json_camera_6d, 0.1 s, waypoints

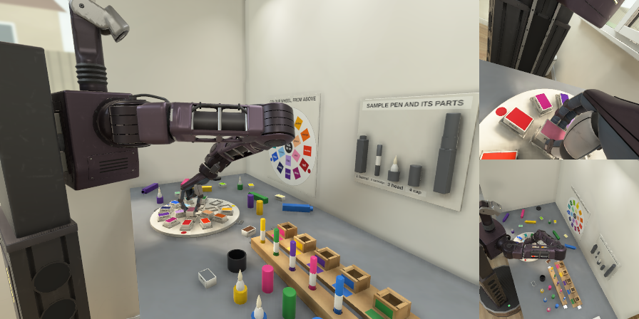R -155 156 768, 0 100 0, -100 0 8, 19, tips 12 23 104, 20 55 105, 5 54 105, -9 36 47, -18 36 43. Base. Camera 349, -1 -98 -19
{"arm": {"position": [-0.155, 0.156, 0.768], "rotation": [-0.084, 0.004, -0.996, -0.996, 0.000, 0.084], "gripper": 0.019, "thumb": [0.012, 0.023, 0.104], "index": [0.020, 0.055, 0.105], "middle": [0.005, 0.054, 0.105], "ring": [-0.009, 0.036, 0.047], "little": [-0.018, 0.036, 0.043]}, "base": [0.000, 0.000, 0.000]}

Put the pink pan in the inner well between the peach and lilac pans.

{"arm": {"position": [-0.154, 0.157, 0.769], "rotation": [-0.080, 0.004, -0.997, -0.997, 0.000, 0.080], "gripper": 0.005, "thumb": [0.013, 0.038, 0.100], "index": [0.019, 0.049, 0.104], "middle": [0.005, 0.046, 0.103], "ring": [-0.009, 0.036, 0.047], "little": [-0.018, 0.035, 0.043]}, "base": [0.000, 0.000, 0.000]}
